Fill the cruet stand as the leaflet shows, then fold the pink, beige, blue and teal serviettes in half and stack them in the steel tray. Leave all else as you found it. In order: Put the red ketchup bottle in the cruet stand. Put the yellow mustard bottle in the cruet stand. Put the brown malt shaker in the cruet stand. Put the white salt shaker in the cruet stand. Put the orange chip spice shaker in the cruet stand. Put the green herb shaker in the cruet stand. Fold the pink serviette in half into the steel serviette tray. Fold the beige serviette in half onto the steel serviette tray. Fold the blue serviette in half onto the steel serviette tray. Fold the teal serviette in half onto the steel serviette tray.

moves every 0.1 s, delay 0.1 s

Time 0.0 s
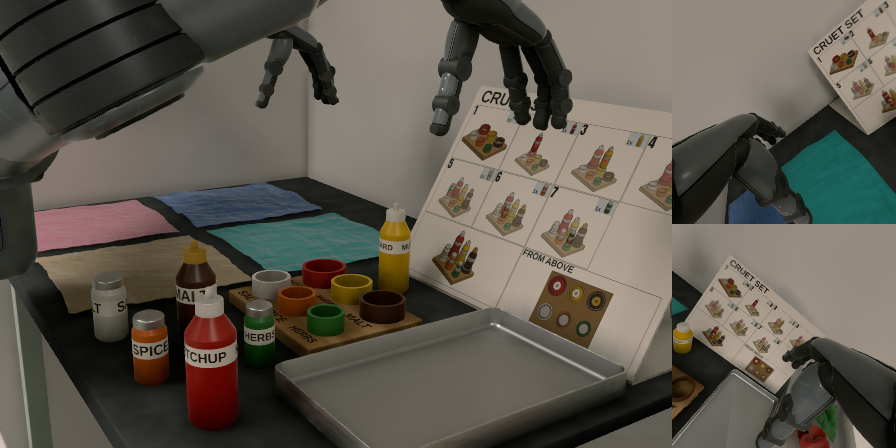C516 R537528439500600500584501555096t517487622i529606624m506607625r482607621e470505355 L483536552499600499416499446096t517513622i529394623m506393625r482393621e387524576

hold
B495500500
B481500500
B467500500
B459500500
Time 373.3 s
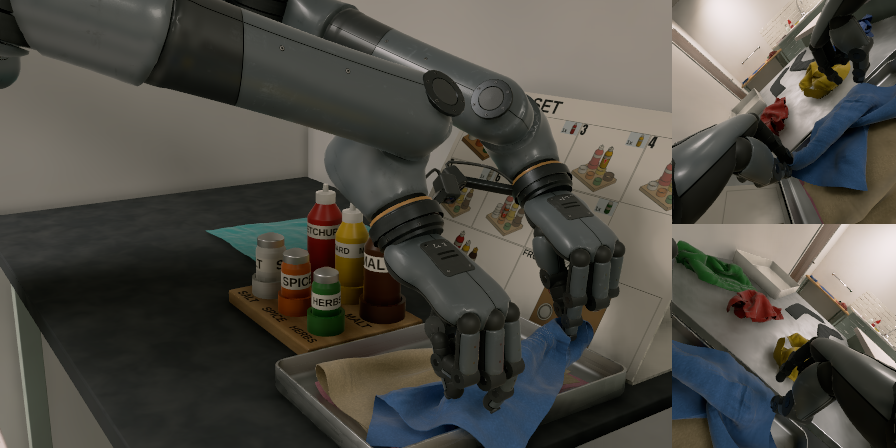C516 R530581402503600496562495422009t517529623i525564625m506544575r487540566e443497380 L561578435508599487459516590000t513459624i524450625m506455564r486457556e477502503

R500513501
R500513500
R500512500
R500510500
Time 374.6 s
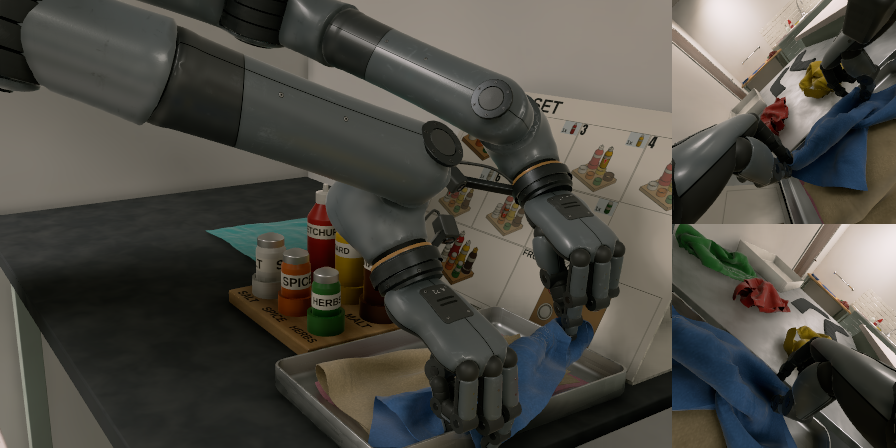C516 R530591402503600496562495422005t517531623i525561625m506544575r487540566e443502385 L561578435508599487459516590000t513459624i524450625m506455564r486457556e477502503

Rt500504500i500495500
Rt500504500i500495500
R500500499t500504500i500495500
Rt500505500i499494500
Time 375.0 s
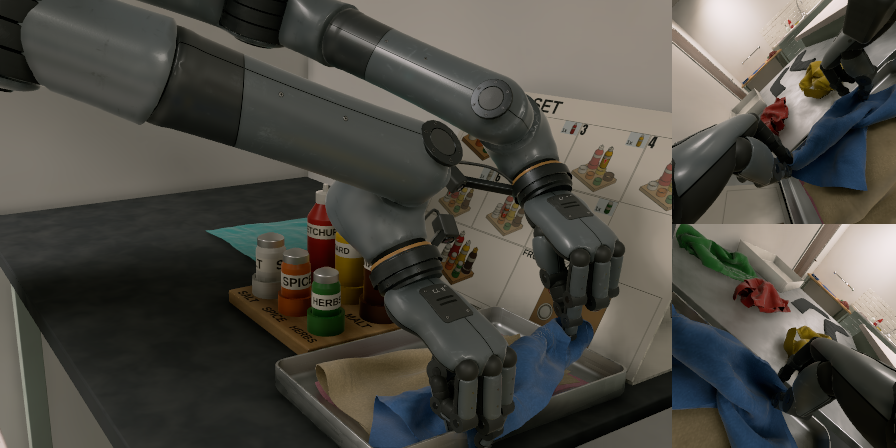C516 R530590403503600496562495422000t517533624i524555625m506544575r487540566e443502385 L561578435508599487459516590000t513459624i524450625m506455564r486457556e477502503

Rt500506500i499495500
Ri499494498
Rt500506499i499496499
Ri500495498m500500499r500500499 L500500499
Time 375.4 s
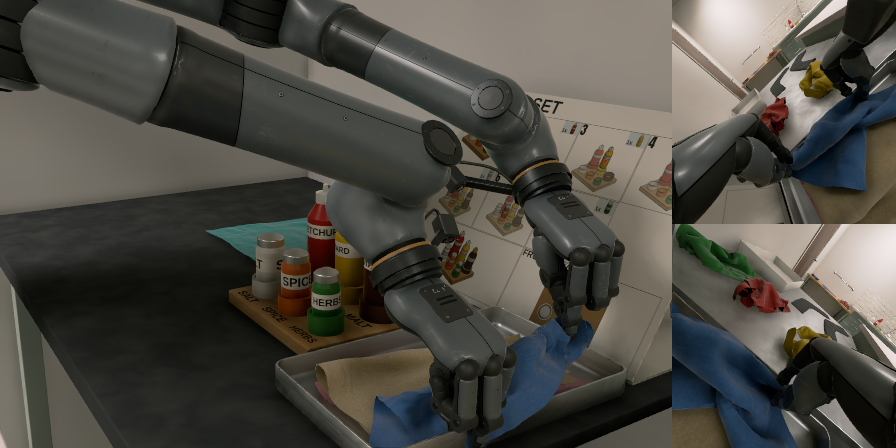C516 R530590402503600496562495422000t516532625i524553626m506544575r487540566e443502385 L561578435508599487459516590000t513459624i524450625m506455564r486457556e477502503

hold
Rt501508498m500500498
Ri500496499
hold
hold
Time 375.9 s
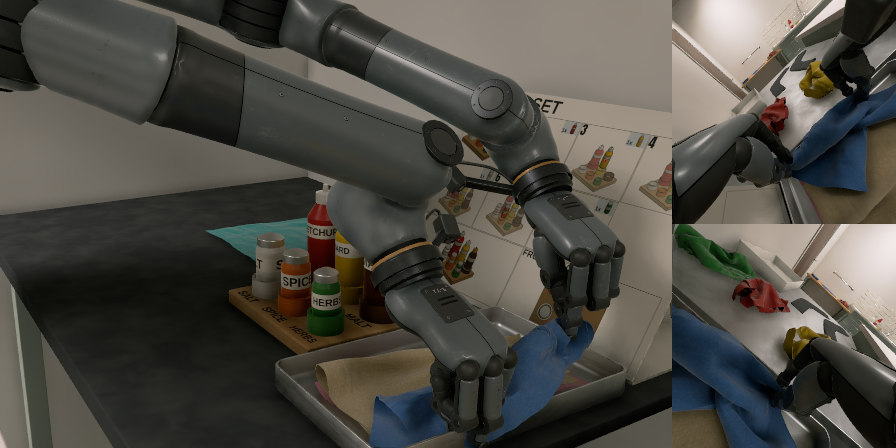C516 R530590402503600496562495422000t517532625i524552625m506544573r487540566e443502385 L561578435508599487459516590000t513459624i524450625m506455564r486457556e477502502

R500499500 L500500501
hold
R500498499 L500500500
R500497500
R500496500t500508498
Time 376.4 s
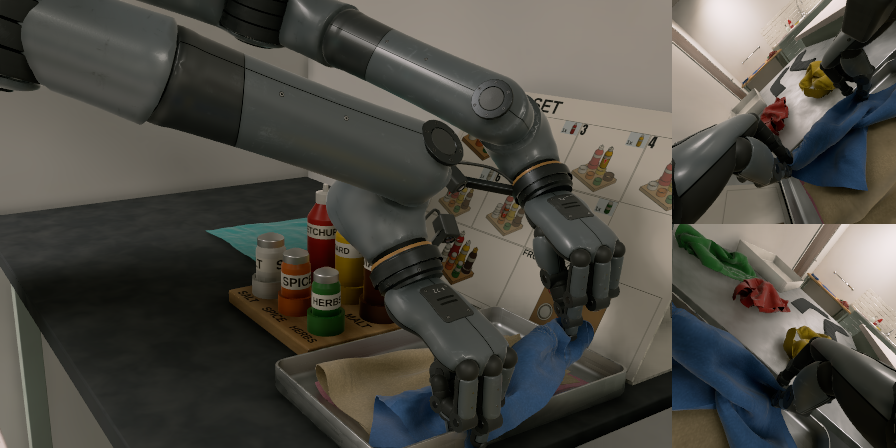C516 R530590402503600496562495422000t517532625i524552625m506544573r487540566e443502385 L561578435508599487459516590000t513459624i524450625m506455564r486457556e477502502

R500496500
R500497500
R500497500
R500497501
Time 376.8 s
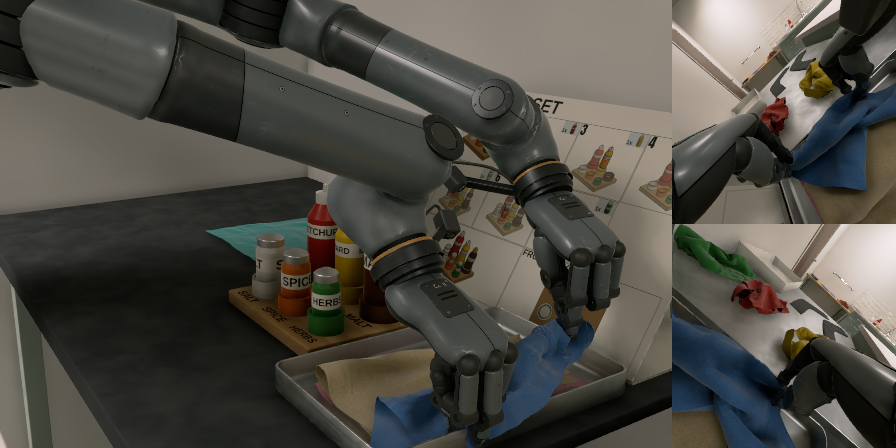C516 R530589402503600495562495422000t516533625i524553626m506544573r487540566e443501384 L561578435508599487459516590000t513459624i524450625m506455564r486457556e477502502

R499497501
R499497501
R500497500
R500497500
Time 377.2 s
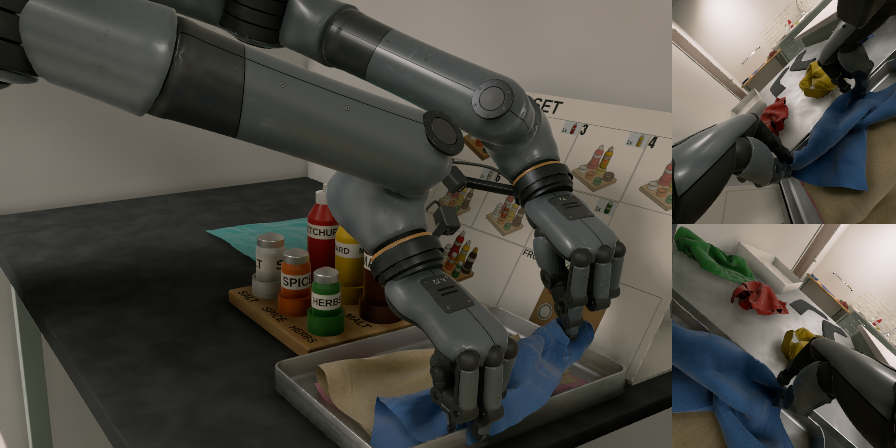C516 R530588402503600496562495422000t516533625i524553626m506544573r487540566e443501383 L561578435508599487459516590000t513459624i524450625m506455564r486457556e477502502

R499497500
R499498500
hold
hold
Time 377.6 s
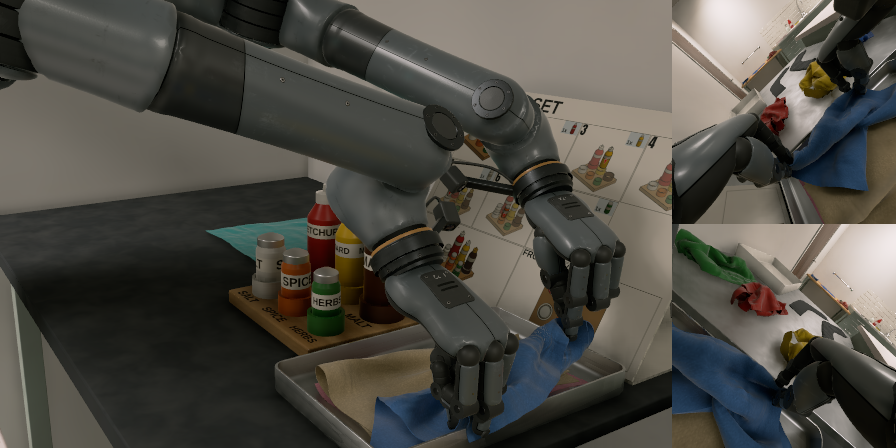C516 R530587402503600496562495422000t516534625i524552626m506544573r487540566e443500383 L561578435508599487459516590000t513459624i524450625m506455564r486457556e477502502

hold
hold
hold
hold
hold
hold
R500501500
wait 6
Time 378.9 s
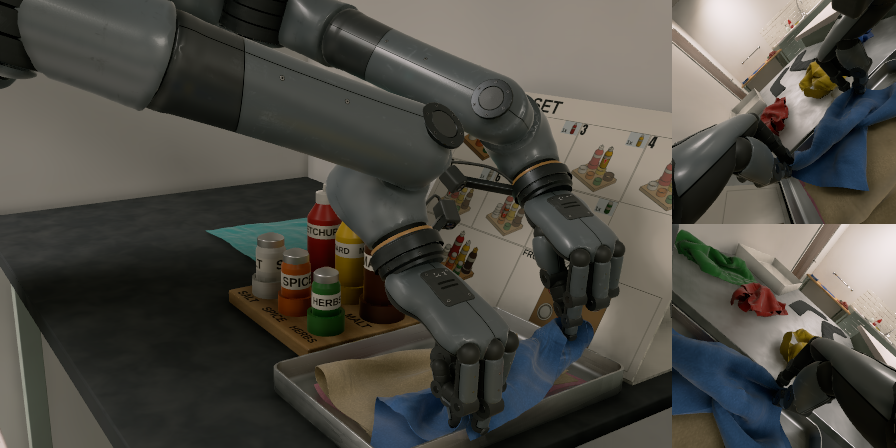C516 R530587402503600496562495422000t516534625i524552625m506544573r487540566e443500383 L561578435509599487459516590000t513459624i524450625m506455564r486457556e477502502

hold
hold
hold
hold
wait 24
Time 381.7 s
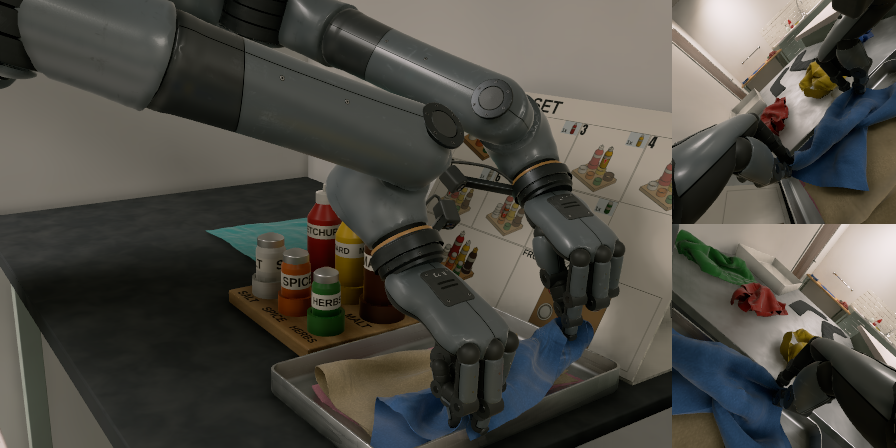C516 R530587402503600496562495422000t516534625i524552625m506544573r487540566e443500383 L561578435509599487459516590000t513459624i524450625m506455564r486457556e477502502

hold
hold
hold
hold
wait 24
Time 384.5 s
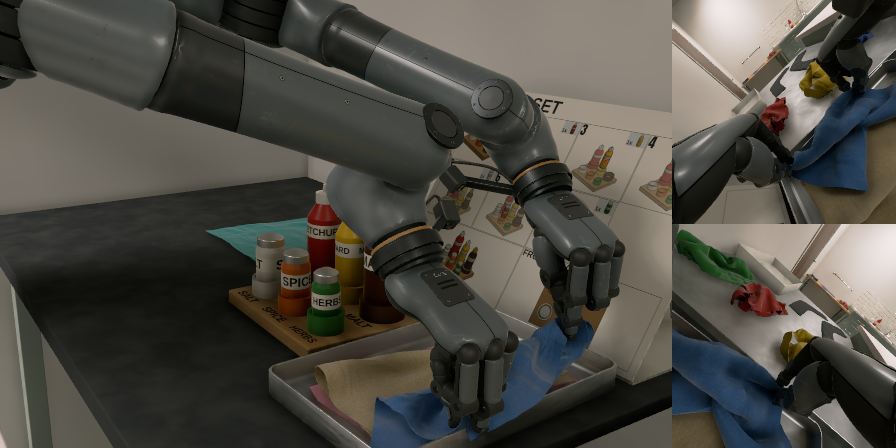C516 R530587402503600496562495422000t516534624i524552625m506544573r487540566e443500383 L561578435509599487459516590000t513459624i524450625m506455564r486457556e477502502

hold
R500500500
hold
R500499500
hold
R500499499
R500499499
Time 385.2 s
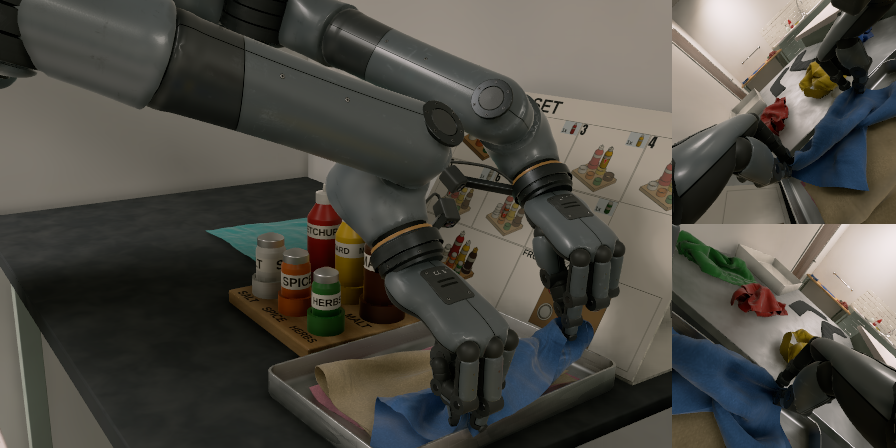C516 R530586402503600496562495422000t516535624i524550625m506544573r487540566e443500383 L561578435508599487459516590000t513459624i524450625m506455564r486457556e477502502

hold
R500499500
hold
R500499499
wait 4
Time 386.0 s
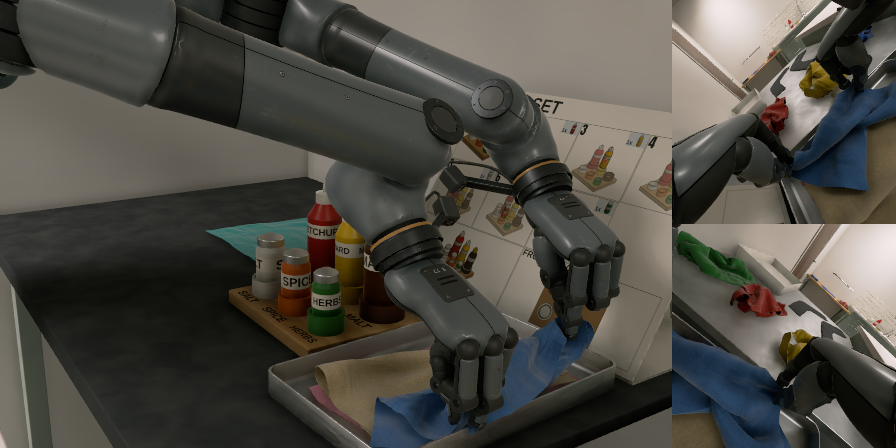C516 R529586402503600496562495422000t516535624i524550625m506544573r487540566e443499382 L561578435508599487459516590000t513459624i524450625m506455564r486457556e477502502

R500496500t501509498i499493498r500501499 L500498499
R499492500t502514496i499488495m500500498r500500498 L500495499
R498488501t503519493i499483492m500500497r500500497 L500492499500499500500
R497485501499500499500i499482492m500500497r500500497 L500490498
R497481501m500500497r500500497 L501488498500498500500
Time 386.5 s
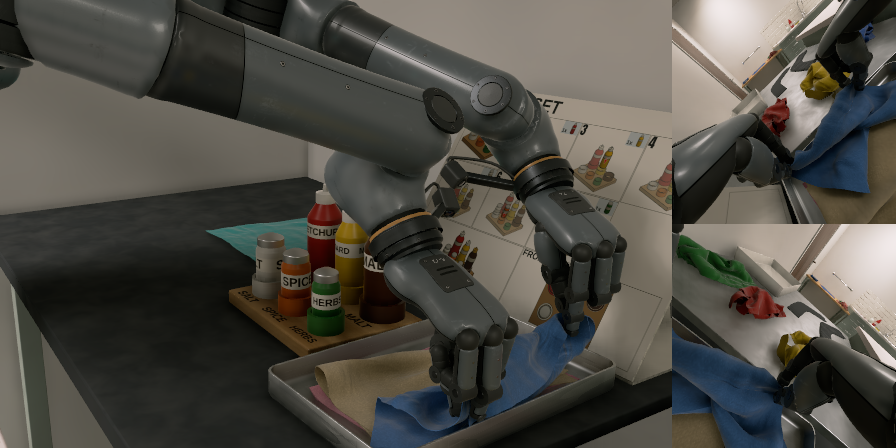C516 R529582402503600495562494422000t515538624i524550625m506544571r487540563e443496379 L561576435508599487458515590000t513459624i524450625m506455564r486457556e477500504

R496478501m500500497r500500497 L501485497
R496474500499500500500m500500497e498488487 L501482496499498500500
R495473500499501500500m500500497r500501497 L501479495
R495472500499501499500m500500497 L500475494500498500500e504481505
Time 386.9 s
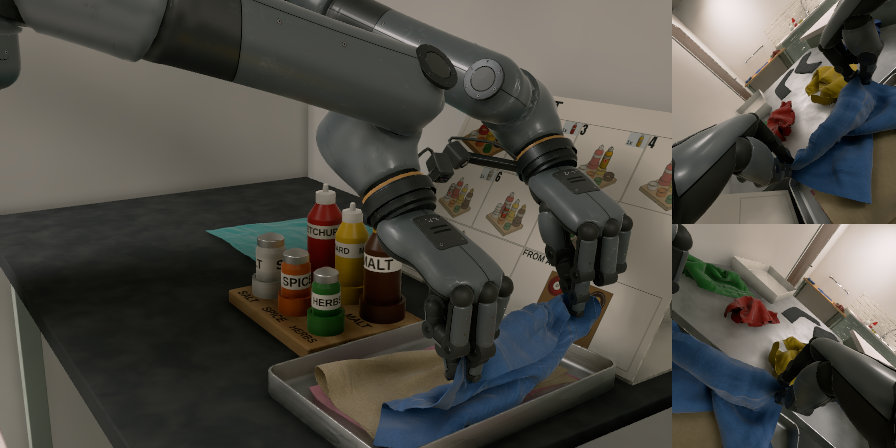C516 R527570402504600494562492422000t514538623i524549624m506544567r487541559e443491374 L562568433509599486456516588000t513459624i524450625m506455564r486457556e478495507

R495471500498501499500r500501498 L501473495500498500500e503480505
R494472499498502499500m500501498r500501498 L501473494499498500500e502482504
R494472499498502499500 L501473494500498501500e501483502
R494473499498502499500r500501499 L501472494500498501500e502482500
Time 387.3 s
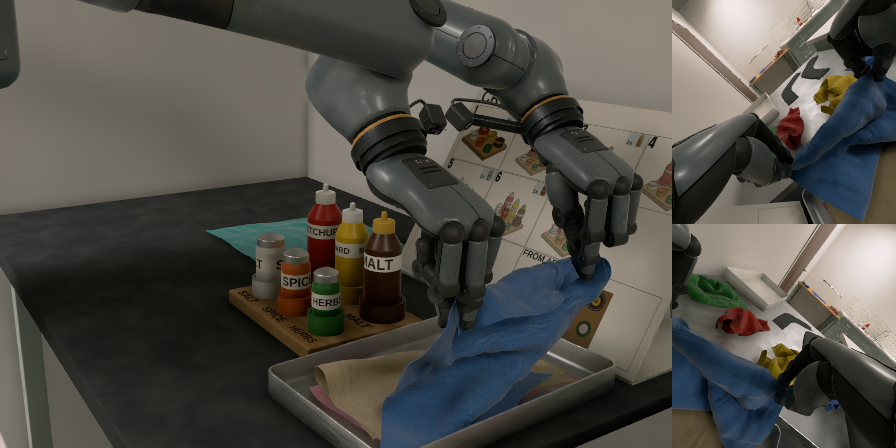C516 R525558402506599491560489421000t514538623i524549624m506545564r487542557e442484371 L562556431509599487453516587000t513459624i524450625m506455564r486457556e479487508

R495472499 L501472494500498500500
R496472499499502499500 L501473493499498500500
R497472497498502499500 L502473492499498500500
R499473495497501499500 L503473491499498499500
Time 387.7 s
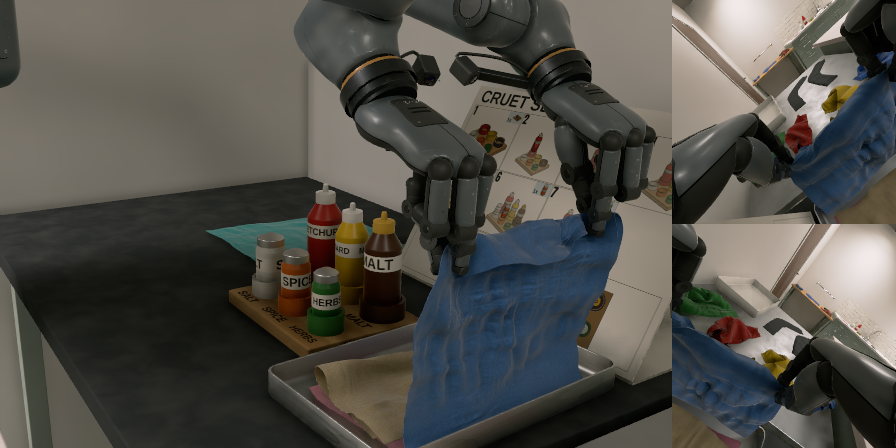C516 R523547401508599489558486420000t514538623i524549624m506545564r486543556e441477368 L563546428509599486450516585000t513459624i524450625m506455564r486457556e480480508

R501475493497501498500 L504474491498498499500
R502477493498501498500 L505477490498498499500
R502479493498501499500 L504479491498499499500
R501482494498501499500 L503482492498499499500
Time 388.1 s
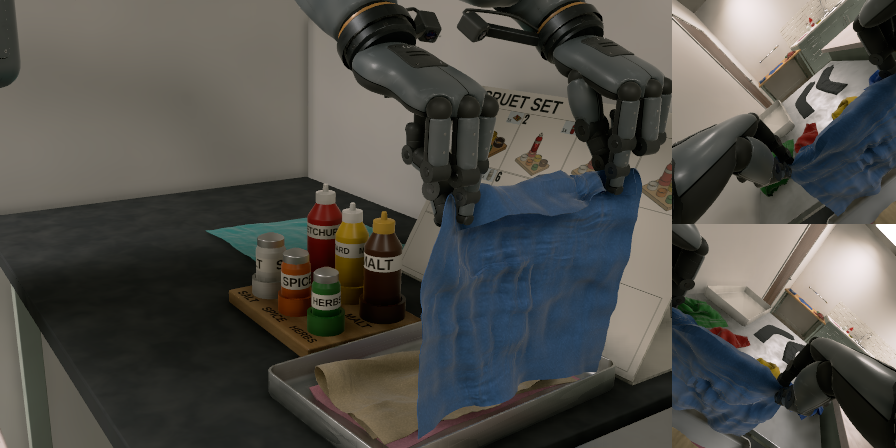C516 R524537398510598485556482419000t514538623i524549624m506545564r486543556e440472367 L565535424510598484448519584000t513459624i524450625m506455564r486457556e480477506

R501486495498500499500 L503485494e499492495
R501489497 L502490495499499500500
R501492498 L501492496
hold
